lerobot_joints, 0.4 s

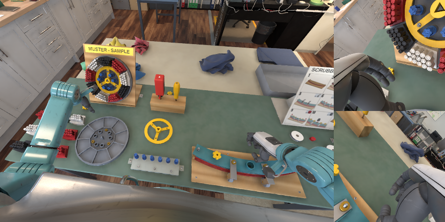R joints -19 50 -6 135 25 -64 29, 326 -286 129, 0 0 -100, 98 18 0, 13, tips 17 27 106, 17 67 108, 7 44 74. L joints 12 27 4 94 5 -83 55, 457 453 92, 3 -15 -99, -55 -82 11, 44, tips 15 -17 124, 24 -76 125, 6 -76 125. Torso joints 444. Base. Camera 102 10 650, 57 8 -82, 14 -99 0
{"right_j1.pos": -19.2, "right_j2.pos": 49.7, "right_j3.pos": -5.5, "right_j4.pos": 135.5, "right_j5.pos": 25.3, "right_j6.pos": -63.8, "right_j7.pos": 28.9, "right_grip.pos": 14, "right_thumb_x.pos": 17.0, "right_thumb_y.pos": 27.1, "right_thumb_z.pos": 106.3, "right_index_x.pos": 17.3, "right_index_y.pos": 66.8, "right_index_z.pos": 107.7, "right_middle_x.pos": 6.6, "right_middle_y.pos": 43.5, "right_middle_z.pos": 73.7, "left_j1.pos": 11.9, "left_j2.pos": 27.3, "left_j3.pos": 4.5, "left_j4.pos": 94.5, "left_j5.pos": 5.5, "left_j6.pos": -82.7, "left_j7.pos": 54.8, "left_grip.pos": 46, "left_thumb_x.pos": 15.1, "left_thumb_y.pos": -17.1, "left_thumb_z.pos": 124.1, "left_index_x.pos": 24.0, "left_index_y.pos": -76.5, "left_index_z.pos": 125.5, "left_middle_x.pos": 6.5, "left_middle_y.pos": -76.4, "left_middle_z.pos": 125.2, "t1.pos": 444.0, "forward.pos": 0.0, "left.pos": 0.0, "turn_left.pos": 0.0}

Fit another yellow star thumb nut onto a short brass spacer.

{"right_j1.pos": -19.3, "right_j2.pos": 49.7, "right_j3.pos": -5.5, "right_j4.pos": 135.5, "right_j5.pos": 25.3, "right_j6.pos": -63.8, "right_j7.pos": 28.9, "right_grip.pos": 14, "right_thumb_x.pos": 17.4, "right_thumb_y.pos": 26.7, "right_thumb_z.pos": 106.4, "right_index_x.pos": 17.0, "right_index_y.pos": 66.7, "right_index_z.pos": 107.6, "right_middle_x.pos": 6.6, "right_middle_y.pos": 43.9, "right_middle_z.pos": 73.1, "left_j1.pos": 26.0, "left_j2.pos": 26.7, "left_j3.pos": 7.0, "left_j4.pos": 68.1, "left_j5.pos": -1.7, "left_j6.pos": -75.7, "left_j7.pos": 63.6, "left_grip.pos": 46, "left_thumb_x.pos": 15.2, "left_thumb_y.pos": -16.9, "left_thumb_z.pos": 124.1, "left_index_x.pos": 24.0, "left_index_y.pos": -76.0, "left_index_z.pos": 125.5, "left_middle_x.pos": 6.4, "left_middle_y.pos": -76.2, "left_middle_z.pos": 125.1, "t1.pos": 444.0, "forward.pos": 0.0, "left.pos": 0.2, "turn_left.pos": 0.0}
